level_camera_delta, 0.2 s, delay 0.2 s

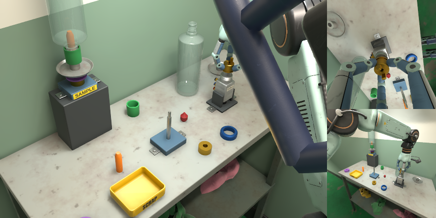R 213 554 889, -1 100 0, -16 0 -99, 26, tips 0 -20 145, 18 11 145, -19 11 145. Base. Camera 705, 2 64 77, 100 -3 0

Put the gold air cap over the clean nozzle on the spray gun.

R500508500500500500485t500514493i481491490m519489489 B500500500
